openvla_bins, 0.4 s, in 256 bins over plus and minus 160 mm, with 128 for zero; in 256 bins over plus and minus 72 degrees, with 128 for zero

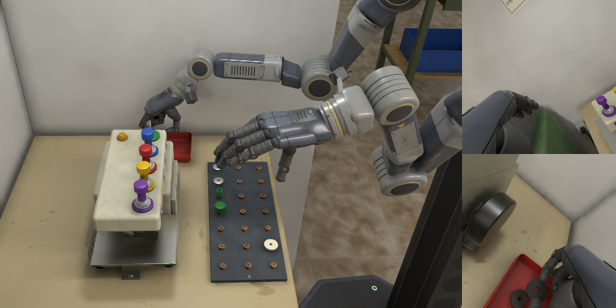R -192 -55 1412, -3 79 61, -100 2 -7, 15, tips 18 26 107, 18 66 108, 7 45 63, -10 43 56, -22 42 50. L 34 17 829, -50 72 48, 85 32 41, 96, tips 15 12 123, 21 -106 124, 4 -106 125, -13 -107 122, -28 -104 102. Base. Camera 1661, 4 -79 -62

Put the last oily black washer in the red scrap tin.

128 133 133 128 128 128 0 128 128 128 128 128 128 128 128 128 128 128 128 128 128 128 128 128 128 128 128 128 255 128 128 128 128 128 128 128 128 128 128 128 128 128 128 128 128 128 128
